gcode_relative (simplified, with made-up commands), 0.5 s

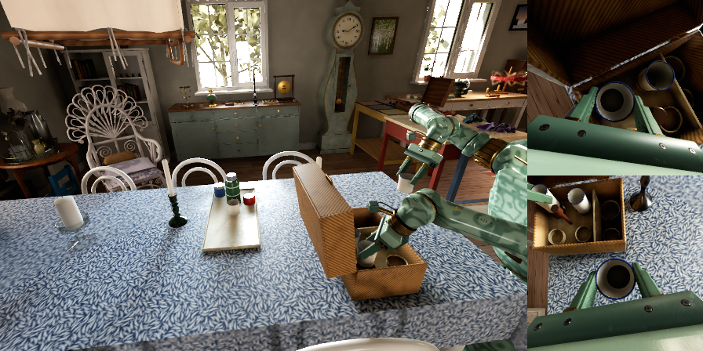R 494 -188 250, 49 9 -87, 18 -98 0, 56. L 742 49 153, 40 -31 -86, -61 -80 0, 57. Base. Camera 1079 594 683, -6 -90 -44, -100 8 -3

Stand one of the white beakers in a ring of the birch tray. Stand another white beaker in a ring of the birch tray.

T1 G91 G1 X0.0 Y0.0 Z0.0 A0.0 B0.0 C0.0 S50.1
T2 G91 G1 X-1.8 Y2.6 Z-4.7 A0.0 B0.0 C0.0 S50.7
